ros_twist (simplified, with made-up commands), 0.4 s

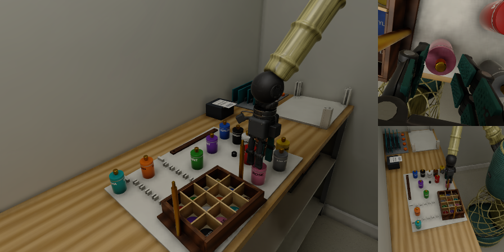R 532 -56 964, 1 1 -100, 4 -100 -1, 43. Base. Camera 187 482 1390, 71 -54 -44, -63 -78 -6

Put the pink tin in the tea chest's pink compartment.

twist: {linear: {x: -0.001, y: 0.001, z: -0.016}, angular: {x: 0.00, y: 0.00, z: 0.00}}
gripper: {position: 0.029}
cmd_vel: {linear: {x: 0.000, y: 0.000}, angular: {z: 0.000}}
